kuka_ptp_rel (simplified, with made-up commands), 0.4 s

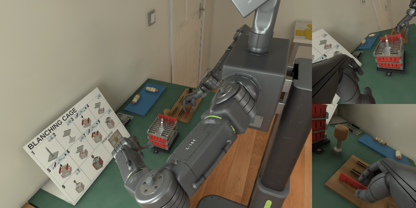R joints 53 75 -109 125 -8 -38 109, 353 -240 36, 0 26 -97, 100 1 0, 15, tips 12 26 105, 20 53 105, 5 53 106, -8 33 55, -18 33 50. L joints 48 76 -78 116 107 -28 -24, 399 204 133, -15 -33 -93, -70 70 -14, 18, tips 14 -18 90, 14 -61 91, 5 -36 62, -8 -34 56, -18 -33 50. Torso joints 849. Base. Camera 15 759 855, 38 -71 -59, -90 -44 -5

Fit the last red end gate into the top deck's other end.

R: GRIP(2.0)
R: SET_thumb({thumb_x 0.0, thumb_y 6.5, thumb_z 0.0})
R: SET_index({index_x 0.1, index_y -7.0, index_z 0.1})
R: SET_middle({middle_x 0.0, middle_y -8.5, middle_z -0.4})
L: GRIP(18.3)
